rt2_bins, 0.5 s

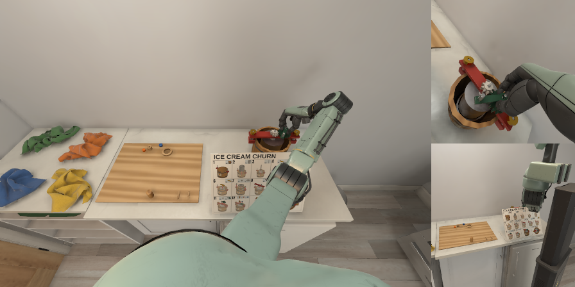R 488 -607 222, 3 3 -100, 100 -4 3, 13, tips 19 40 148, 31 71 149, 8 73 149, -13 51 67. Base. Head -25 49. Camera 101 -34 791, 60 -28 -75, -43 -90 0

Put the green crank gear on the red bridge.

0 127 128 128 128 128 128 219 126 113 132 130 137 131 128 136 131 128 128 128 128 128 128 128 128
